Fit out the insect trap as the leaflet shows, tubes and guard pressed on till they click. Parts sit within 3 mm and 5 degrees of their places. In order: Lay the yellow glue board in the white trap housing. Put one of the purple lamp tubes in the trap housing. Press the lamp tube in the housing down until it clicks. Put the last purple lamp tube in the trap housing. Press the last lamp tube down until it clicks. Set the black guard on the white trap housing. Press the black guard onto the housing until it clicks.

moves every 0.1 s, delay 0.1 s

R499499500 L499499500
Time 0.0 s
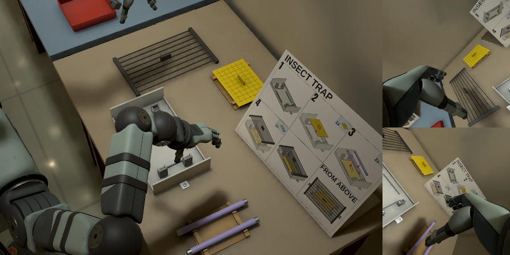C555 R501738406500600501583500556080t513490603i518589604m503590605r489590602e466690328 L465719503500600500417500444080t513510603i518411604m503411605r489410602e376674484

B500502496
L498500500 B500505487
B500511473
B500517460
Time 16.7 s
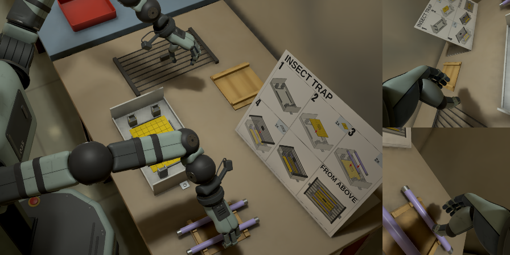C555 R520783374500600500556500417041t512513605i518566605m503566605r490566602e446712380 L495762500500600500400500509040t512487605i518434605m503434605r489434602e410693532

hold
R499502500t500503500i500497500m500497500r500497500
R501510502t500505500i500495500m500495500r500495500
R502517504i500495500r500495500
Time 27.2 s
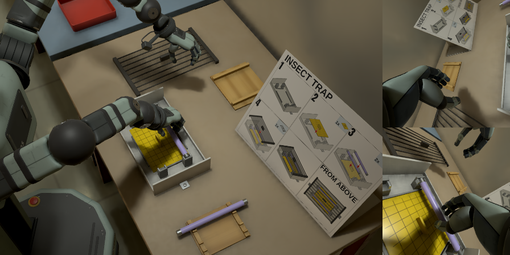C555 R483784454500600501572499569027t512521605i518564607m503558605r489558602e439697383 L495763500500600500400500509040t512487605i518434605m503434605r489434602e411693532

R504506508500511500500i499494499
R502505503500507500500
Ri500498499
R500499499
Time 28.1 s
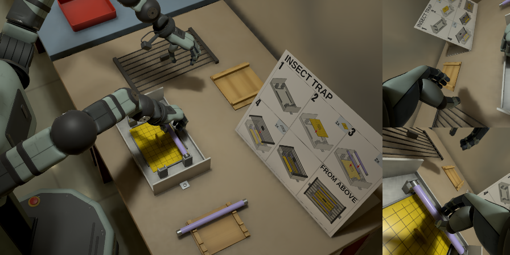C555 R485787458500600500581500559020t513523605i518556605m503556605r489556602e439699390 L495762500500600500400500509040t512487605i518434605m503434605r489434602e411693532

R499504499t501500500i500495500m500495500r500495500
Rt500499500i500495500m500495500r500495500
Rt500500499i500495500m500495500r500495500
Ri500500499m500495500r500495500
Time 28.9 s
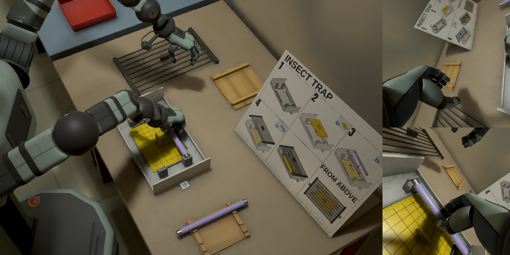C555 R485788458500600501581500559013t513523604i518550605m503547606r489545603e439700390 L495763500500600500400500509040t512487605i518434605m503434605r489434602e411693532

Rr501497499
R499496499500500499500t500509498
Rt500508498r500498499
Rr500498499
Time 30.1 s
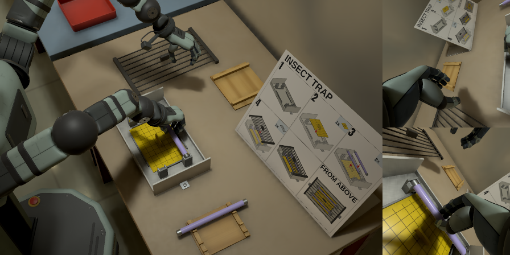C555 R485787458500600501581499559014t513522605i518550606m503548605r489544603e439699390 L495762500500600500400500509040t512487605i518434605m503434605r489434602e411693532

R501471494500503500500t500496500i500507500m500508500r500507500
R503470488500507500500t500493500i500510500m500511500r500513500
R507479481500512500500t500490500i500512500m500513500r500516500
R509492475500516500500t500491500i500510500m500511500
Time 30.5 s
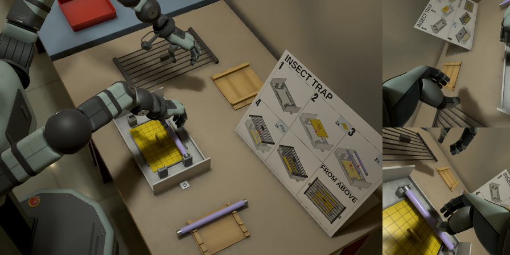C555 R486777456501600501584499555023t513519605i518555606m503554605r489551603e436694387 L495762500500600500400500509040t512487605i518434605m503434605r489434602e411693532

R511500472500518500500t500495500r500510499
R511500473500518500500
R511500472499519500500t500501500
R511500472499519500500r500501500
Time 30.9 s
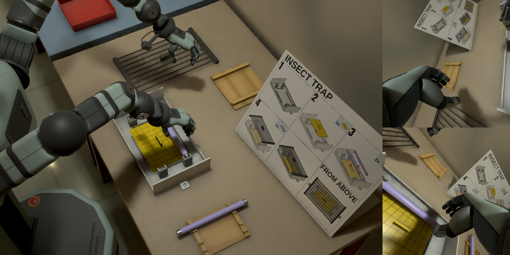C555 R490776445500600501594499533041t513511605i518565606m503565605r489565602e435692385 L495763500500600500400500509040t512487605i518434605m503434605r489434602e411693532

R511500472500518500500
R511500472500518500500
R511500472500518500500
R511500473500518500500
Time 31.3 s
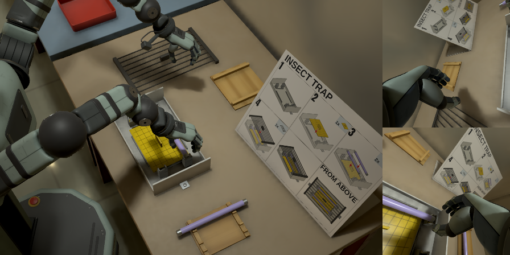C555 R495776433500600501600500506040t513513605i518565606m503565605r489566602e435692384 L495762500500600500400500509040t512487605i518434605m503434605r489434602e411693532

R511500473500518500500
R511500472499518500500
R511500472499518499500
R511500472500519499500
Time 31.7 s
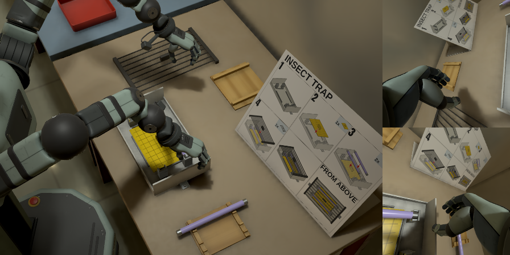C555 R500776422500600500598500479040t513513605i518565606m503565605r489566602e436693383 L495763500500600500400500509040t512487605i518434605m503434605r489434602e411693532

R510501473500518500500
R511500472500518500500
R511500472500518500500
R511500472500518500500
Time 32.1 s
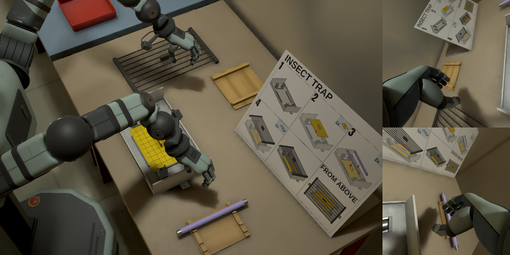C555 R505777410500600500589500454040t513513605i518565606m503565605r489566602e438696384 L495762500500600500400500509040t512487605i518434605m503434605r489434602e411693532

R511500473499518500500
R510500473499518500500
R510500473500518500500
R510501475500517499500
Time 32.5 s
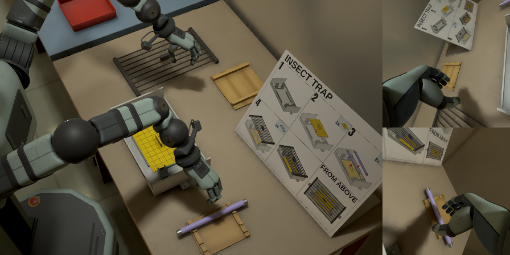C555 R510777399500600500573500432040t513513605i518565606m503565605r489566602e440700385 L495762500500600500400500509040t512487605i518434605m503434605r489434602e411693532

R508503478500514500500
R505507483500511500500
R503510490500506500500
R500512495
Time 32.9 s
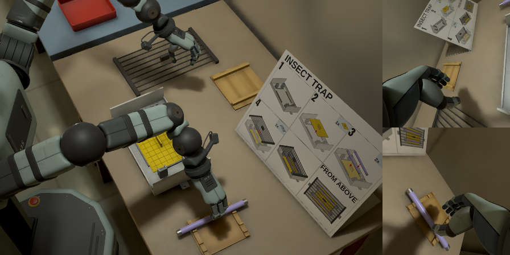C555 R514778390500600500557501418040t513513605i518565606m503565605r489566602e443706387 L495763500500600500400500509040t512487605i518434605m503434605r489434602e411693532

R499508498
R499503499500501499500
hold
hold
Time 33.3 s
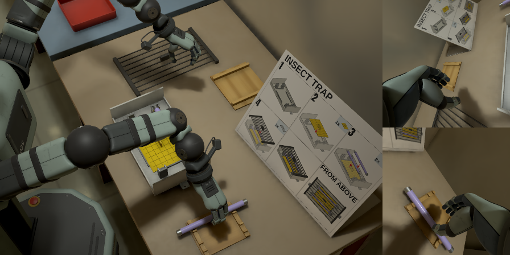C555 R514782389500600500555500417040t513513605i518565606m503565605r489566602e444709388 L495762500500600500400500509040t512487605i518434605m503434605r489434602e410693533

hold
R500508499t500504500i500496500m501496500r500497500
R502516500t500506500i500494500m501495500r500495500
R503521500m500495500
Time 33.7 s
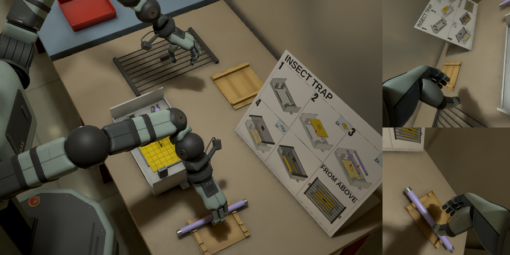C555 R514783389500600500555500416039t513513605i518565606m503565605r489566602e444710388 L495762500500600500400500509040t512487605i518434605m503434605r489434602e410693533

R502522500500501500500t500505500i500494500m500495500r500495500
R500519499t500504500i500494500m500495500r500495500
R498513499500500500500t500504500i500494500m500495500r500495500
R498506499t500505500i500494500m500495500r500495500
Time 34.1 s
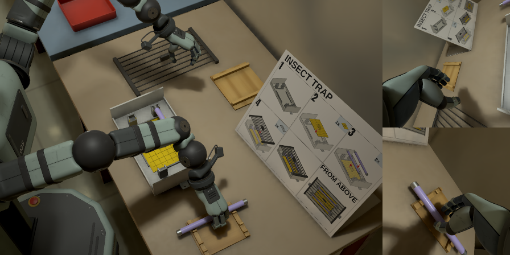C555 R516792389500600500554500416026t513519605i518557606m503558605r489559602e446717390 L495763500500600500400500509040t512487605i518434605m503434605r489434602e411693532

Rt500505500i500494500m500495500r500495500
Rt500505500i500494500m500495500r500495500
Rt500505500i500494500m500495500r500495500
Rt499500500i500498500m500495500r500495500
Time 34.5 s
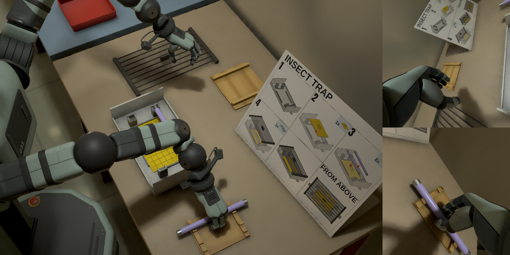C555 R516794389500600500555500416015t513524605i518551606m503552605r489553602e446717390 L495762500500600500400500509040t512487605i518434605m503434605r489434602e410693532

Rm500495500r500495500
Ri499499499m500494500r500495500
Rt500506498i499494498m500499499r500494500
R498500499t501511498i499492498r500494500
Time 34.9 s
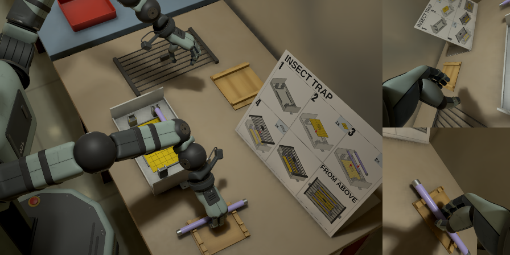C555 R516794389500600500555500416013t513523605i518550606m503548606r489547602e446717390 L495762500500600500400500509040t512487605i518434605m503434605r489434602e410693532

Rt501512497m500500498
Ri500494498m500499499r501498499
Rm500498499r501497499
hold
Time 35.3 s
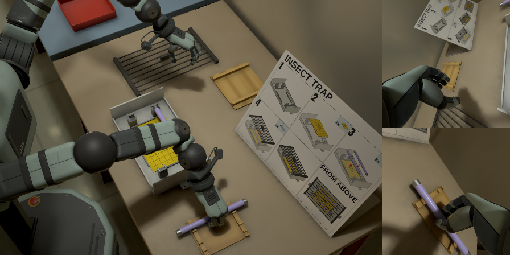C555 R516794389500600500555500416011t513524605i517548606m503548605r489545603e446717390 L495762500500600500400500509040t512487605i518434605m503434605r489434602e410693533

hold
R499489499
R498478499
R496466502500498500500
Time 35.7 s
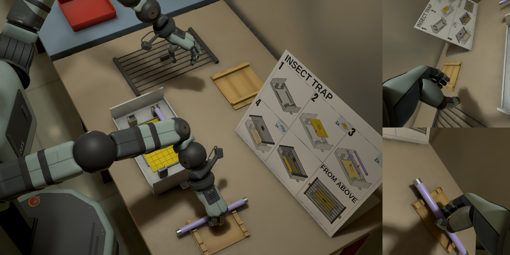C555 R516791389500600500555500416011t513524605i518549606m503548605r489545603e446717390 L495763500500600500400500509040t512487605i518434605m503434605r489434602e410693533

R492463506500494500500t499510498r500496498
R487471513499489500500
R482485519499484500500
R479493522499482501500
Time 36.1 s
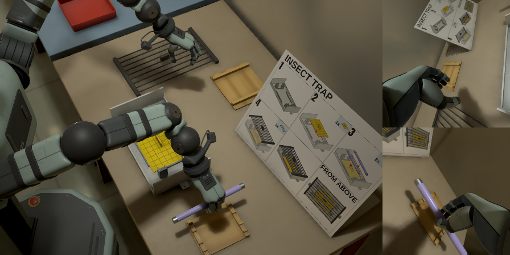C555 R512779394500600499564499423011t513524605i518549606m503547605r489543603e442705388 L495762500500600500400500509040t512487605i518434605m503434605r489434602e410693533

R480496522499481501500
R480497523499481501500
R479497523499481501500
R479497522499482500500m500499500
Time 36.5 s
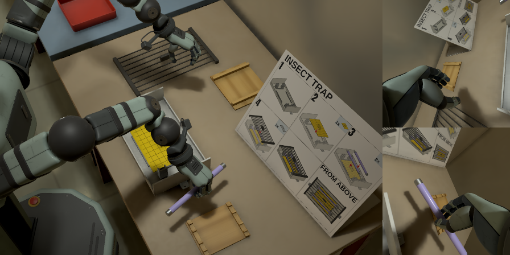C555 R504777404499600497583499444011t513524605i518549606m503547605r489543602e438697385 L495762500500600500400500509040t512487605i518434605m503434605r489434602e411693532

R479497523499481500500
R480497522499482501500
R480496522500482501500
R480497522500481501500
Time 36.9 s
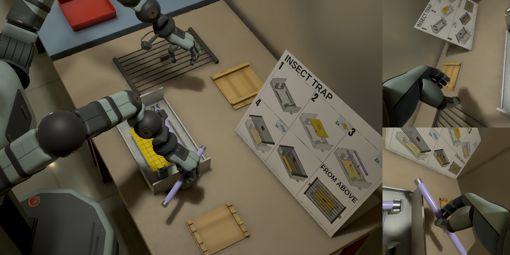C555 R496776414500600494595498468011t513524605i518549606m503547605r489543602e435691384 L495762500500600500400500509040t512487605i518434605m503434605r489434602e411693532

R479497523499481501500t498510497r501497499
R479497523499481500500
R479497523499481500500
R480497522499482501500
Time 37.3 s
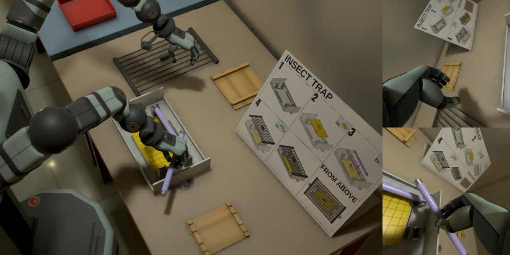C555 R488775424501600493600499496011t513524605i518549606m503547605r489544603e432687383 L495762500500600500400500509040t512487605i518434605m503434605r489434602e411693532

R480497522499482501500
R480497522499481501500
R480496523499481500500
R479496522499482500500
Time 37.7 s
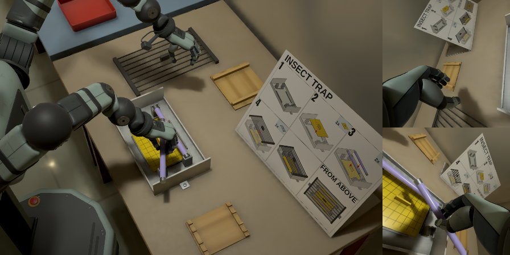C555 R480774434502600492597500523011t513524605i518549606m503547605r489544603e429685384 L495763500500600500400500509040t512487605i518434605m503434605r489434602e411693532

R479497522499482501500
R480497521499482501500
R482498520499483501500
R485506516500486500500
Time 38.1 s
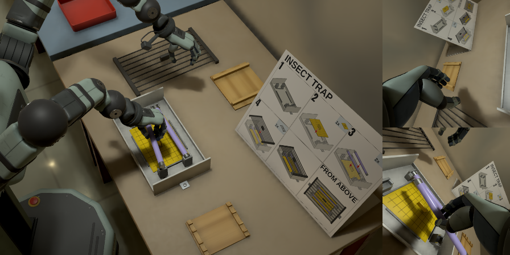C555 R472773444504599491588501548011t513524605i518549606m503547605r489544603e428683384 L495762500500600500400500509040t512487605i518434605m503434605r489434602e411693532

R489514512500490500500
R494517506500495500500t498510497m501500500r501496498
R497514501
R499508499
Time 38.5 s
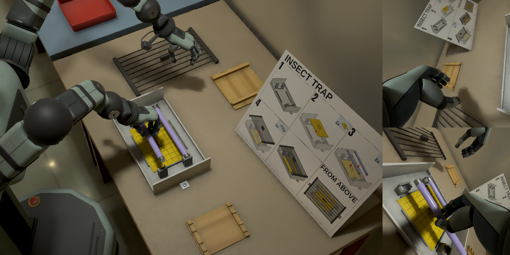C555 R468779448505599491581501558012t513524605i518549606m504548605r489543603e429685387 L495763500500600500400500509040t512487605i518434605m503434605r489434602e411693532

hold
R499500499500500500500
hold
R499499499
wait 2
R496503499499498499500
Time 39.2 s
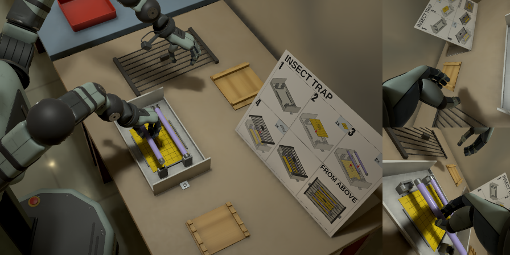C555 R468780448505599490581502558012t513524605i518549606m504548605r489543602e430686388 L495762500500600500400500509040t512487605i518434605m503434605r489434602e411693532

R494508499498496499500
R495510499498496499500
R498510500
R499508500
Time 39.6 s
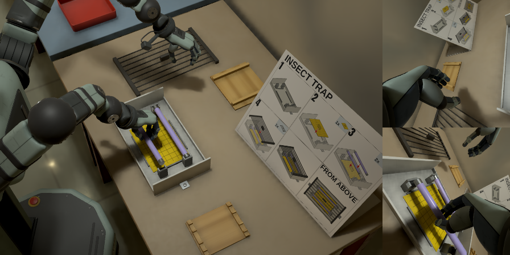C555 R467783448506599489579502561012t513524605i518549606m504548605r489543602e431687389 L495762500500600500400500509040t512487605i518434605m503434605r489434602e411693532

R498506501
R497504501501500501500
R498504501502500501500
R499504500504501502500
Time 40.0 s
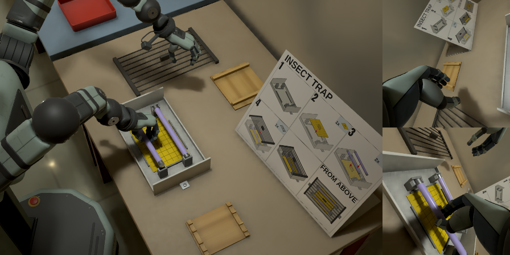C555 R467786449506599489579502562012t513524605i518549606m504548605r489543602e432689390 L495763500500600500400500509040t512487605i518434605m503434605r489434602e411693532

R499505499505500502500
R499505498505500502500
R499504498505500502500
R500502498503500502500
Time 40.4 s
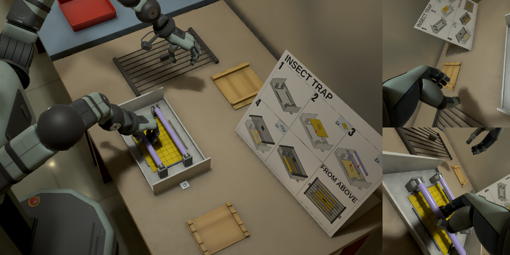C555 R467788449503600495579501561012t513524605i518548606m504548605r489543602e434691387 L495763500500600500400500509040t512487605i518434605m503434605r489434602e411693532

R500501498
hold
hold
hold
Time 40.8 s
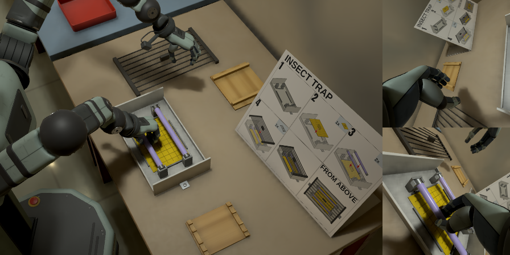C555 R467789449501600498579500562012t513524605i518548606m504548605r489543602e435692385 L495762500500600500400500509040t512487605i518434605m503434605r489434602e411693532

Rt499505499i500497499r500499499
R499499498t499500500i500500501r500499500
Rt500499500i500501500m500501500r500501500
R499499499
Rt500499500i500501499m500502500r500501500
Rt500499500i500502500m500502500r500502500
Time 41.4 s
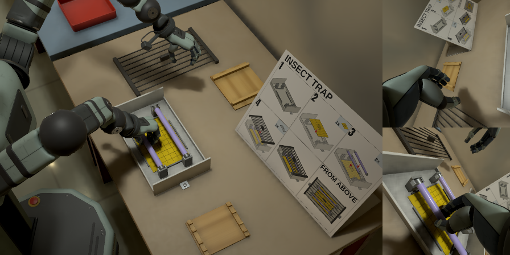C555 R467789449501600497579500562014t513522605i518550606m504548605r489544602e435692385 L495763500500600500400500509040t512487605i518434605m503434605r489434602e411693532

R499498499501501500500t500495499i500506499m500506500r500505500
R499496498502502501500i500508499m500508500r500509499
R499491496502501502500t500498500r501509499
R499487494502499502500t500501500i500503500m499504500r500509500
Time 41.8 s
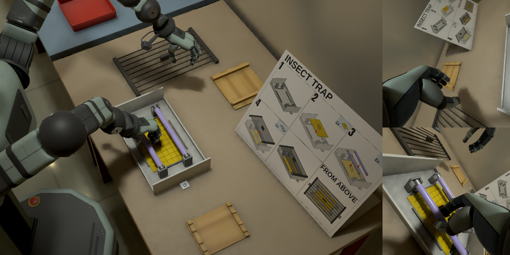C555 R467788449500600499580500560025t513518604i518556605m504555605r489551602e435692384 L495763500500600500400500509040t512487605i518434605m503434605r489434602e411693532

R496488492502493501500t500503500
R493492490501488500500
R493497489500487500500
R494501490500489500500
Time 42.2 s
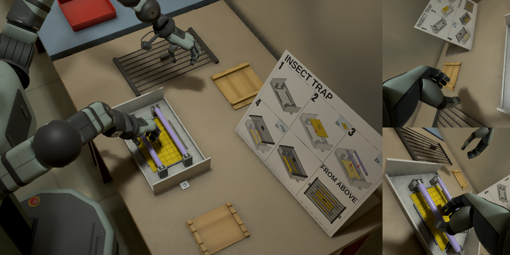C555 R465784445499600501572500569024t513520604i518557605m503557605r489558602e434690377 L495762500500600500400500509040t512487605i518434605m503434605r489434602e411693532

R495506494500493500500
R497509498
R499511500
R498514499
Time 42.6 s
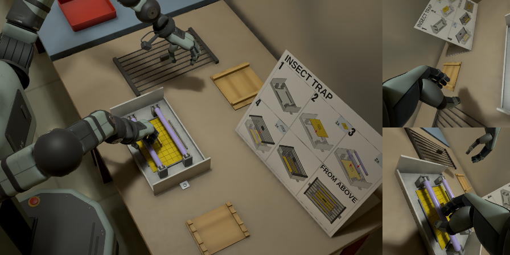C555 R464785444500600501566499575022t513521604i518556605m503556604r489558602e435691373 L495762500500600500400500509040t512487605i518434605m503434605r489434602e411693532

R497516497i500503501m500503501
R497518497i500505502m500505502
Ri500506503
R496516496i500508503m500507503
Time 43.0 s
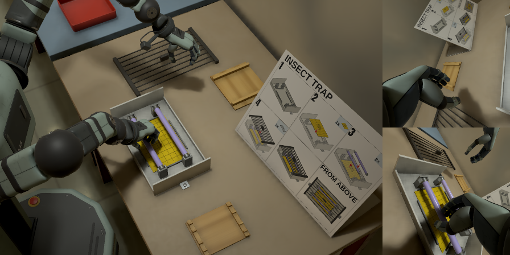C555 R465786445502600503566496575020t513521604i517553603m503554603r489558602e436692373 L494762500500600500400500509040t512487605i518434605m503434605r489434602e411693532

R496511495i501509504m500507503e504506501
R496505495i501511504m500502501
R497499496497501502500i501511504m500499500
R499496499498503501500i501511503m500497499
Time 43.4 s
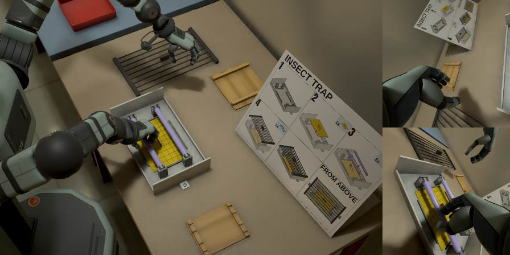C555 R464785444500600502566498575024t513521604i517555605m503560606r489558602e436692372 L495763500500600500400500509040t512487605i518434605m503434605r489434602e411693532

R503496505499508501500
R505498509499512500500i500502499
R505502510500513500500i500495498
R504506508500512500500i499494498
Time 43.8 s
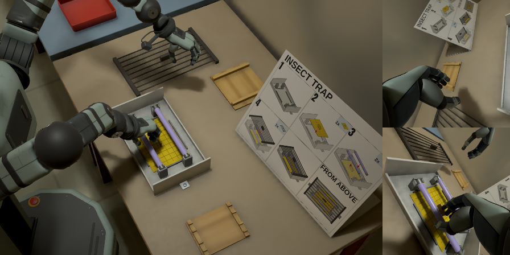C555 R466785446499600500575500566027t513521604i518563607m503558605r489558602e435690377 L495763500500600500400500509040t512487605i518434605m503434605r489434602e411693532

R502505503
R500502500i500498500
hold
Ri500499500
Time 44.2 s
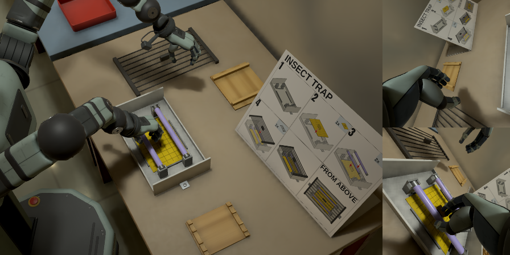C555 R467786448499600501580500560025t513521604i518558606m503558605r489558602e435691382 L495762500500600500400500509040t512487605i518434605m503434605r489434602e411693532

R499500499t500501500i500497500m500498500r500498500
R499503500500501500500t500504500i500494500m500495500r500495500
R499506500i500494500
R500506499t500504500i500494500m500495500r500495500
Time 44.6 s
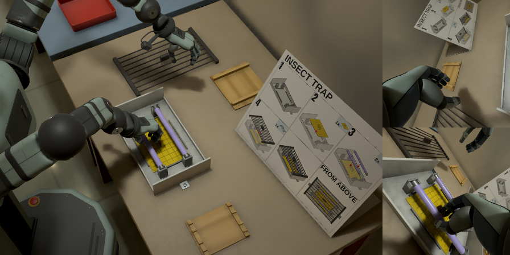C555 R467787448499600501581501559019t513523604i518554606m503555605r489555602e435691382 L495762500500600500400500509040t512487605i518434605m503434605r489434602e411693532

R500503499t500504500i500494500m500495500r500495500
R499501499t499499500i500494500m500495500r500495500
Ri500496500m500495500r500494500
Ri500499499m500495500r500494500
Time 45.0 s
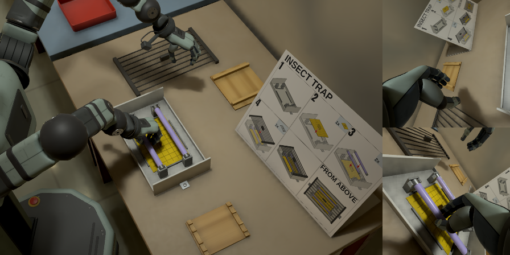C555 R467788448499600501581500559013t513523605i518550606m503549605r489549602e436692383 L495762500500600500400500509040t512487605i518434605m503434605r489434602e411693532

Rm500495500r500494500
R498499499t500505499i500495498m500500499r501495500
R498497498t501509498i499492498m500499499r501498499
R498497498r501497499
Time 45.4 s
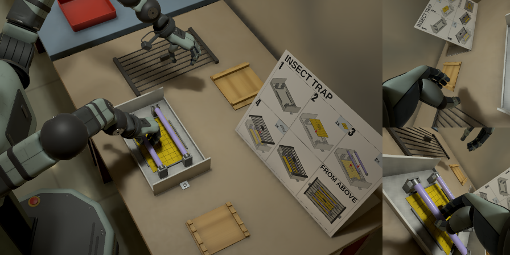C555 R467788448499600501581501559012t513523604i518549606m503547606r489544603e436692383 L495763500500600500400500509040t512487605i518434605m503434605r489434602e411693532

R499496499t500508498
Rm500497499
hold
hold
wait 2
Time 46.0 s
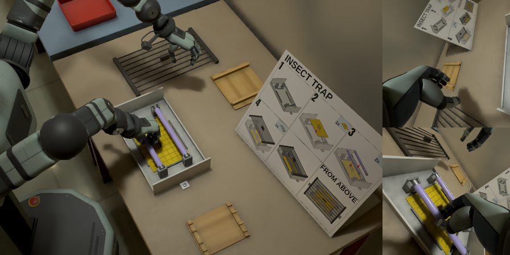C555 R467788448499600501581501559011t513524604i517548606m503547606r489544603e435692383 L495763500500600500400500509040t512487605i518434605m503434605r489434602e411693532

R498499499t500504499i500497499m500499499r500499499 L496502504500503500500t500499500i500501500m500501500r500501500
Rt500499500i500501500m500501500r500501500 L493504510500507500500
L490506516500510500500
R499498499t500499500i500501500m500501500r500501500 L488508520500513500500
